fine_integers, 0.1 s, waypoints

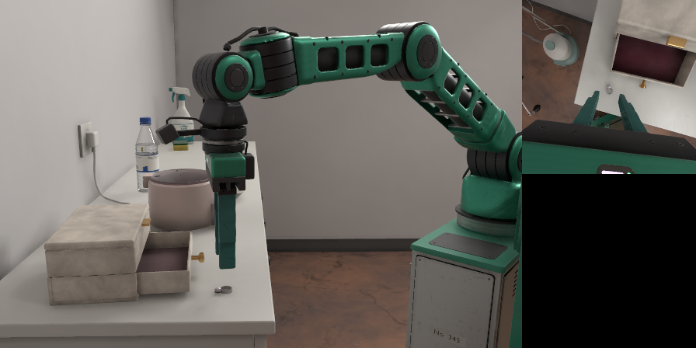R 424 717 66, 0 0 -100, 81 -58 0, 46. Camera -86 1178 349, 67 -71 -22, -73 -69 0
42412,71748,6567,-27949,-14307,41,4636

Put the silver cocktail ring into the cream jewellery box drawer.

42417,71777,3347,-28022,-14185,97,3636
